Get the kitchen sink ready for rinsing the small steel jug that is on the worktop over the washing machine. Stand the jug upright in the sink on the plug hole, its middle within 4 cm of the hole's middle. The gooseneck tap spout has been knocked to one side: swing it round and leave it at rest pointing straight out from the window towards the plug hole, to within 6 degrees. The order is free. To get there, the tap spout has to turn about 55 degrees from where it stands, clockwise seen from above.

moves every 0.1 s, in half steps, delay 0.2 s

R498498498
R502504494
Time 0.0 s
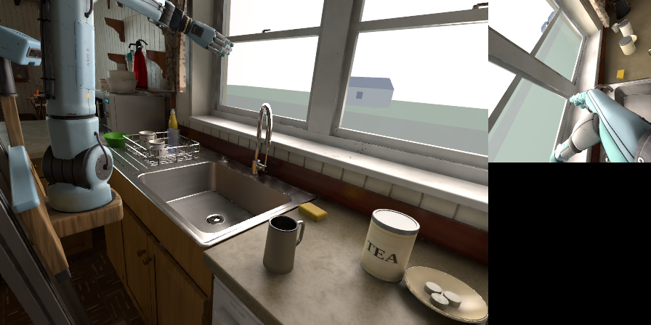C517 R470461536549520585578533447096t515488623i521606624m504606625r487607622l472604602e397450416

R509510489498502502500
R522526478496504504500
R535542465494506506500
R550560450491510507500
R563572435489512511500
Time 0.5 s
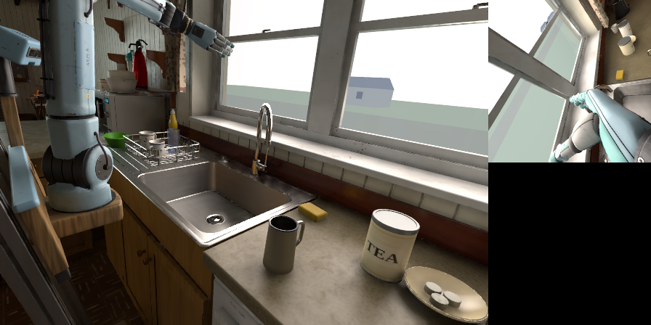C517 R471463535550521584577533446096t515488623i521606624m504606625r487607622l472604602e397450415

R570582423487514513500
R573584413485516515500
R569586409483516515500
R568584403483516515500
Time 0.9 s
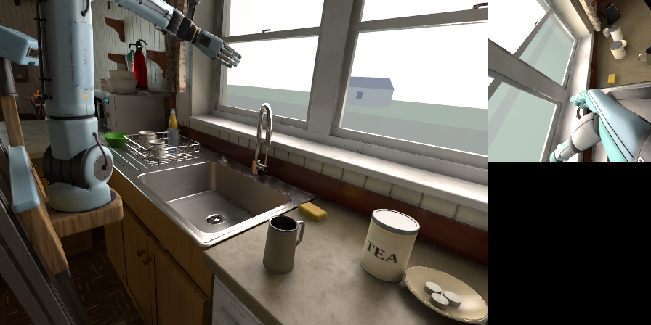C517 R479472527553527581573534441096t515488623i521606624m504606625r487607622l472604602e398450413

R564584399483516515500
R560580396483518515500
R557578392483518515500
R551576390483518515500
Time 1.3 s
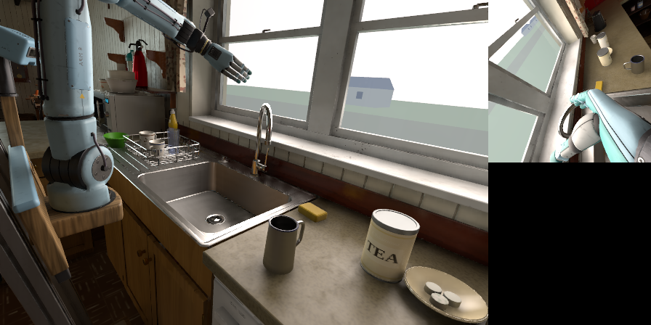C517 R492488511557539572564533431096t515488623i521606624m504606625r487607622l472604602e398450410

R547574385483518515500
R543572383483518517500
R540570379483518517500
R536568376483518517500
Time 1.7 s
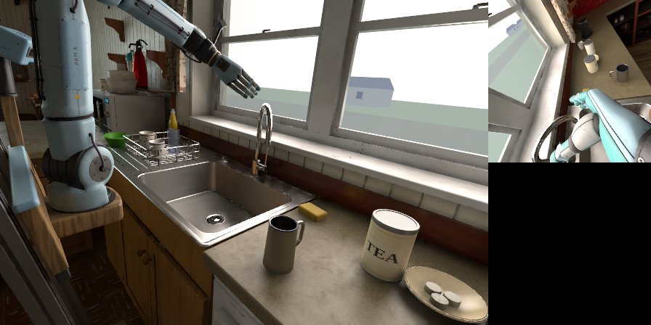C517 R501501493560550562555531422096t515488623i521606624m504606625r487607622l472604602e398450408

R532566374483518515500
R528566374483516515500
R524564373483516515500
R518562371485516515500
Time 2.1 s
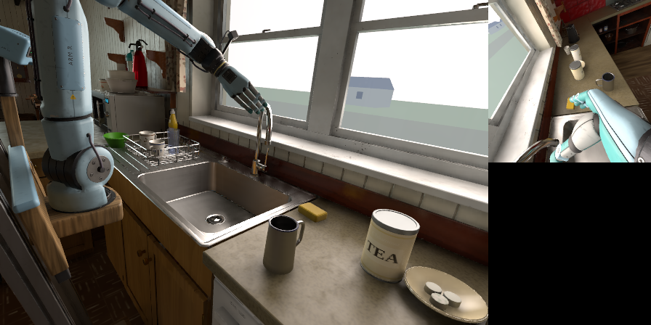C517 R508513474561561551544528415096t515488623i521606624m504606625r487607622l472604602e398450406

R514560371483518515500
R510560368483518515500
R508560368483518515500
R504562368483518515500
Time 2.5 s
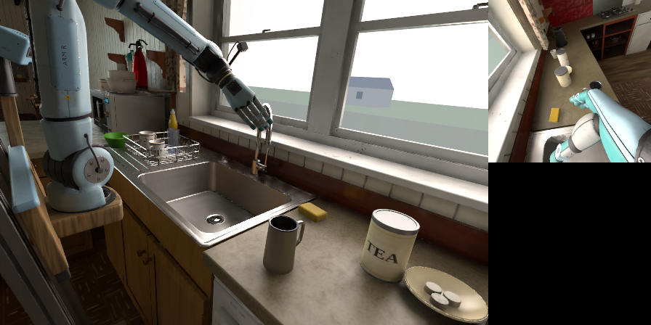C517 R512524453560570540535523409096t515488623i521606624m504606625r487607622l472604602e398450404

R502562368483518515500
R498562369483518517500
R496564369483518517500
R494566371483518515500
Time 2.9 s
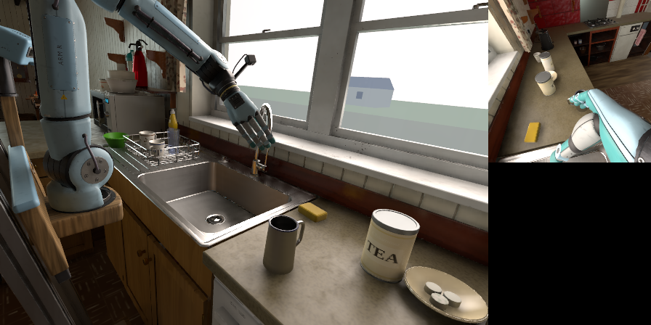C517 R513533434557577529525517405096t515488623i521606624m504606625r487607622l472604602e399450404

R494570373483516515500
R494572377485516515500
R497576385485516515500
R498578398485516513500e569514574
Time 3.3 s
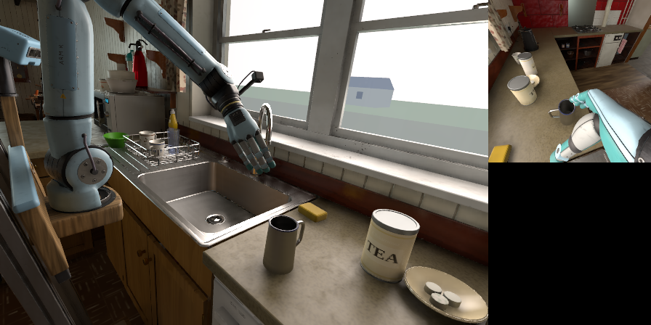C517 R513545411552584515514509401096t515488623i521606624m504606625r487607622l472604602e402450408

R504576420487512509500
R508572444492508505500
R513558467
R511544483
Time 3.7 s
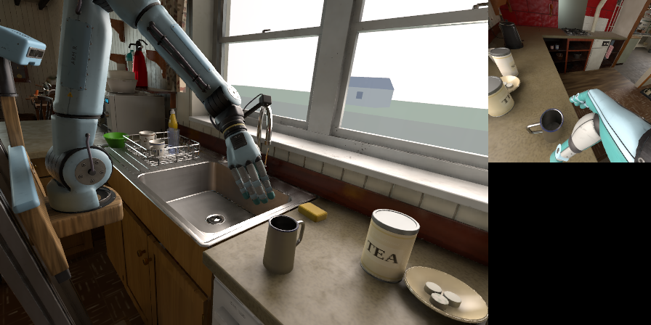C517 R513558393546588504505502400096t515488623i521606624m504606625r487607622l472604602e412452418

R509528493
hold
hold
hold
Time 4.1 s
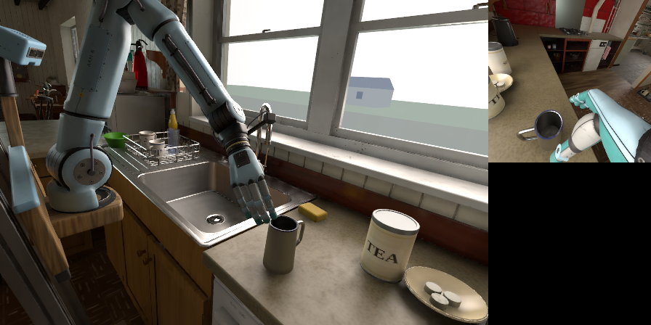C517 R515566389546589502504500400096t515488623i521606624m504606625r487607622l472604602e421455427

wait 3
R496496500
R496494500
hold
hold
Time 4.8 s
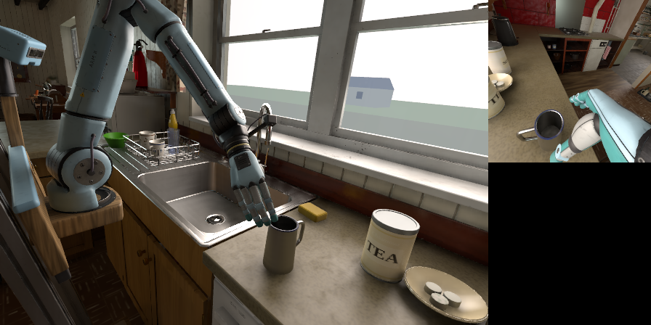C517 R516567389546589502504500400096t515488623i521606624m504606625r487607622l472604602e422456428

hold
R500500500
R506508500r500497500l500498501
R514520499t500507502i500497501m500498500
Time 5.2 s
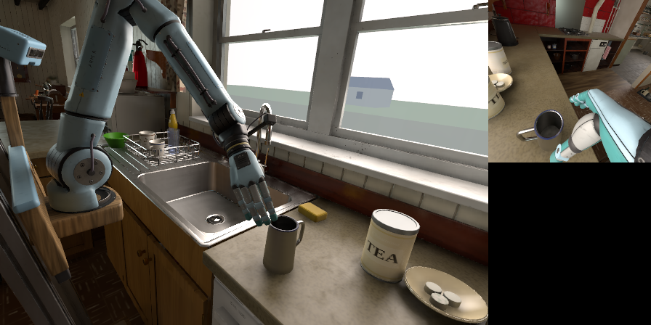C517 R515567389546589502504500400096t515488623i521606624m504606625r487607622l472604602e421455427

R528540498500498500500t500501500i500499500m500499500r500499500l500499500
R538556499500496500500t500503501i500498501m500499500r500499500
R542566499t500499500m500498500r500499500l500499501
R540566499500494500500r500499500l501498501
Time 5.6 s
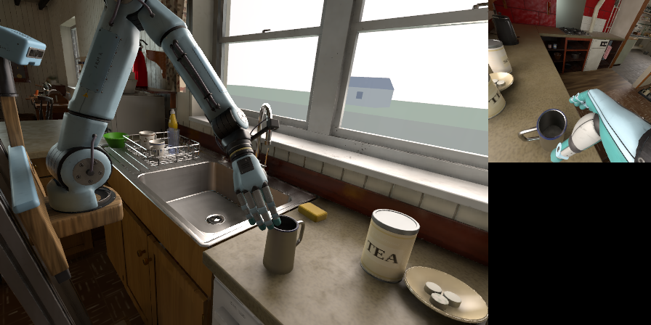C517 R518571389546589502504500400096t515491624i521604625m504605625r488604622l472602603e425457430

R534560501l500499501e571552562
R528550500500496500500r500501500l500501500e558548555
R518538501e543540543
R512526501e530530532
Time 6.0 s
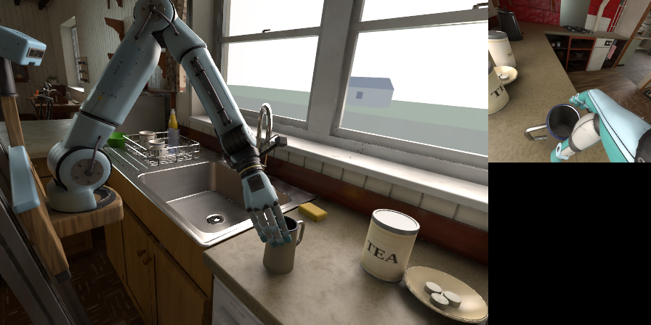C517 R524580389545589503507500400096t515491624i521603625m504603625r488603622l472601604e438465441

R506514500
hold
hold
hold
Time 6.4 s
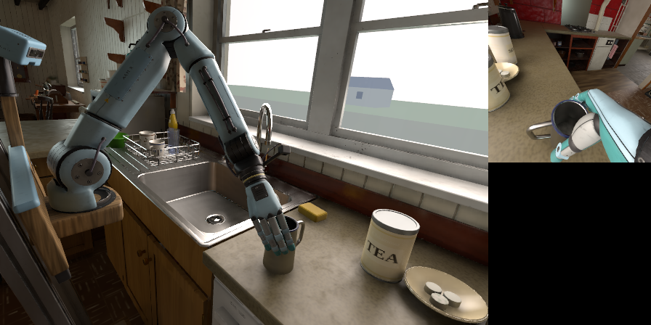C517 R527586389545589503507500400096t515491624i521603625m504603625r488604622l472601604e444470447

Rt500502500i500498500m500498500r500499500l500498501
Rt500506500i500494500m500495500r500495500l500495502
Rt500509500i500492500m500492500r500492500l500493503
Rt500510500i500491500m500490500r500490500l500493503
Rt500510500i500490500m500489500r500490500l499494502
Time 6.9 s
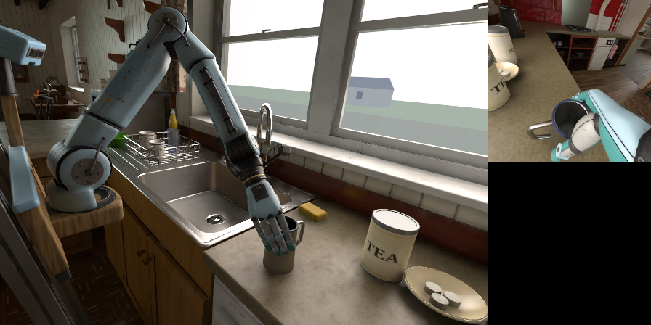C517 R527586389545589503507500400091t515494624i521599625m504601625r488602622l473597606e444471447

Rt500510500i500490500m500489500r500489500l499495501
Rt500506500i500489500m500489500r500489500l500496500
Rt500501500i500499500m499500500r500495500l500498500
Rt500517499i500494500m500498499r500497500
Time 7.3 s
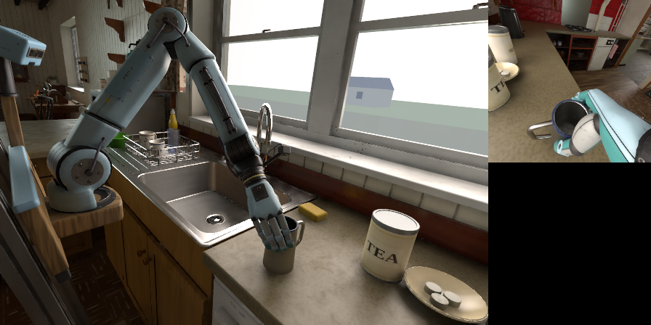C517 R527586389545589503507500400067t515506624i521588625m504588625r488589622l472587610e444471447

Rt501534496i500488499m500495499
Rt503543491i499480498m501490499r500495499
Ri499479498m501488499r500494499
Rt502541490i499476497m501485498l500497500
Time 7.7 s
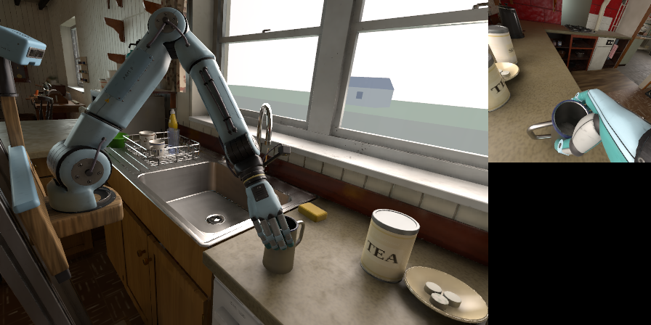C517 R527586389545589503507500400065t515507624i521586625m504587625r488583622l472585610e444471447

Rt502540490r501493500
hold
Rt501538491i498478497m501486498
Rt501536492i498479498
R498494500t500534493i498481498m501488498r501494499
R498484502t500532494
R498464506t500531494i499482498r501495500
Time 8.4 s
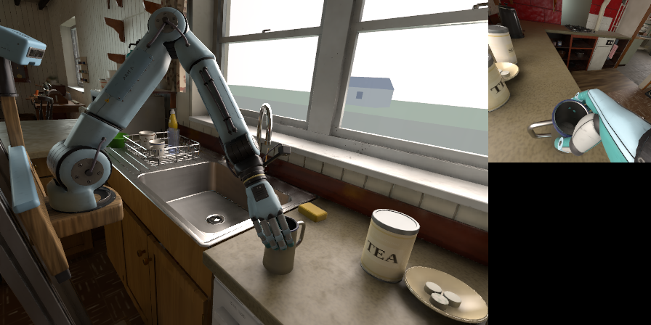C517 R527586389545589503507500400062t516509625i522586625m504587625r487583622l472582610e444471447

R495440512m501489499
R490420527500494500500i499483499
R480408551500486500500
R468416580500476500500
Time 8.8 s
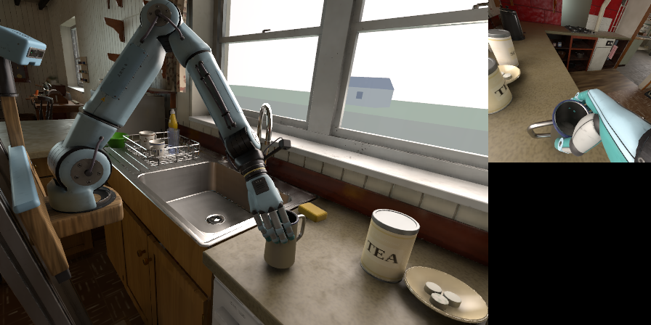C517 R527580390545589503507500400063t516509624i522586625m504587625r487583622l472582610e441467443

R458438603500468500500
R451466621500462500500
R448488630500458500500
R446500632500454500500t500533494i498482498r501495499
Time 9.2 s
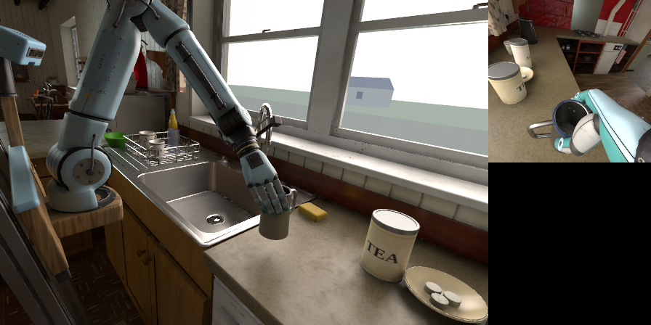C517 R522568403544589509520500402063t516509624i522586625m504587625r487583622l472582610e426458432

R446506632500452500500
R446508630502450500500
R446508630502450500500
R446506626502448500500
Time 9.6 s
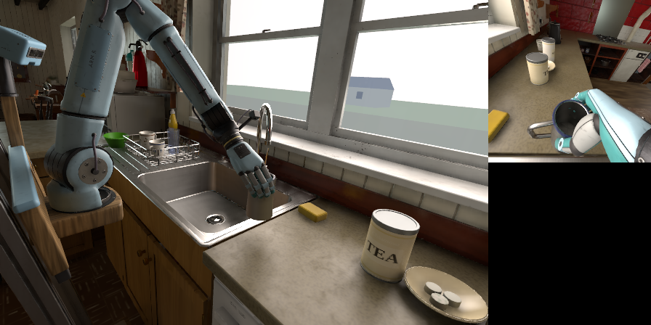C517 R514569424541589519544499410063t515509624i521586625m504587625r487583622l472582610e416454428

R446508624500448500500
R446508622500448500500
R446508622500450500500
R446508624502450500500
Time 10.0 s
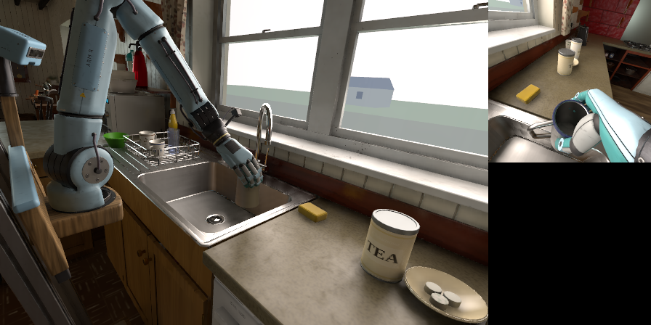C517 R505570445534589530567499426063t515509624i521586625m504587625r487583621l472582610e411453426

R444506624502450500500
R444510626502450500500
R442516626500450500500
R442532624500450500500e506512555
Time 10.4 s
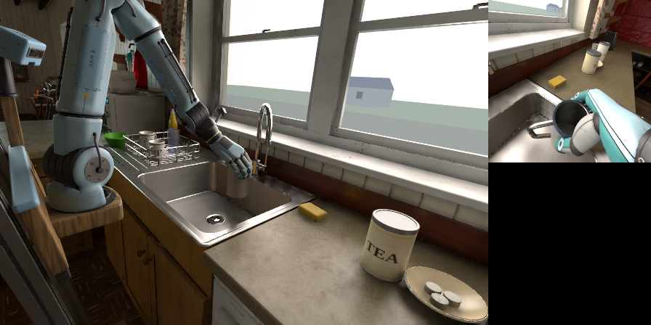C517 R498572463526589537583499444063t515509624i521586625m504587625r487583621l472582610e409453427

R445550618500452500500e519520570
R447572608500454500500
R452590597502458500500
R455606583502464502500
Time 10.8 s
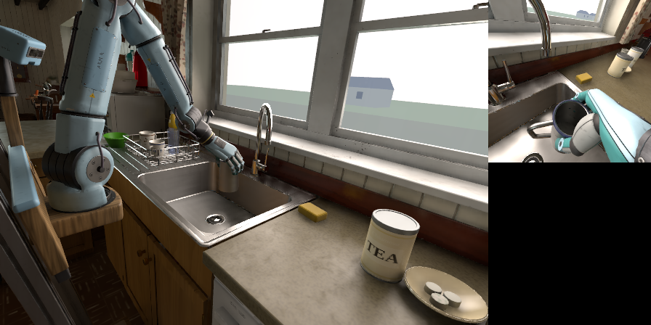C517 R487578485514589543596499471063t515509624i521586625m504587625r487583621l472582610e409454434

R461618569502472502500
R463626557502480502500
R469630544
R473626534
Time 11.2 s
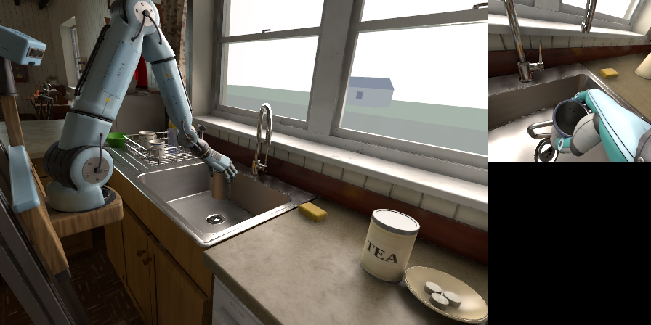C517 R480595499505590544600499490063t515509624i521586625m504587625r487583621l472582610e419462450

R478616524
R483598517
R487578511
R491558507
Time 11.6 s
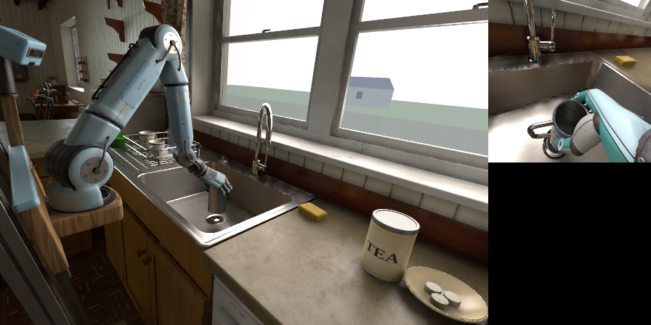C517 R476615504503589545600500494063t515509624i521586625m504587625r487583621l472582610e430476467

R494540504
R496524504
R496510500
hold
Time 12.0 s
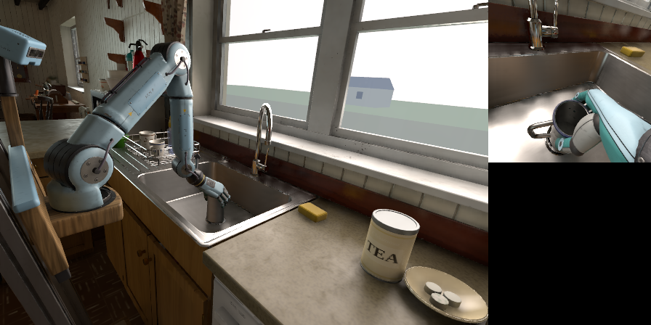C517 R475625506503589545600500494063t515509624i521586625m504587625r487583621l472582610e436486476

hold
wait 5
R500500498
R500504498
R500508498
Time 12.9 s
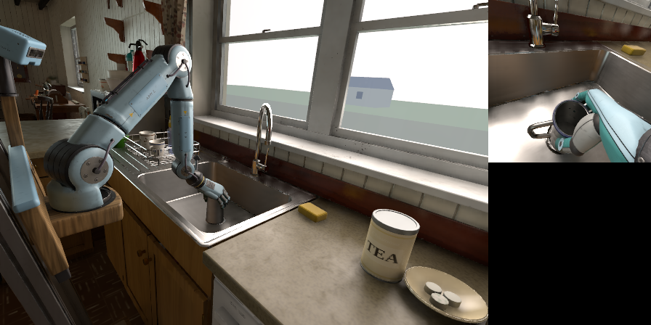C517 R474626506503589545600500494063t515509624i521586625m504587625r487583621l472582610e436487477

R498510498
R498512498
R498512498
R498512498
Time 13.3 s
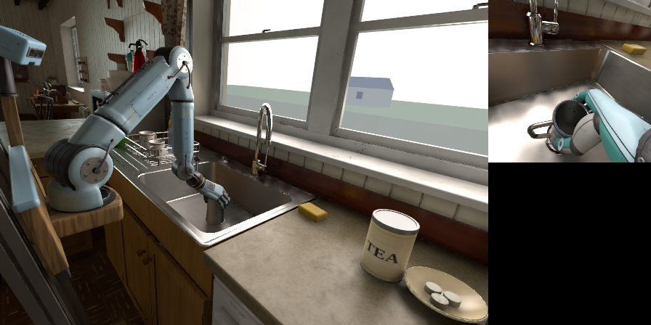C517 R474627506503589545600500494063t515509624i521586625m504587625r487583621l472582610e437489478

R498496498
hold
hold
hold
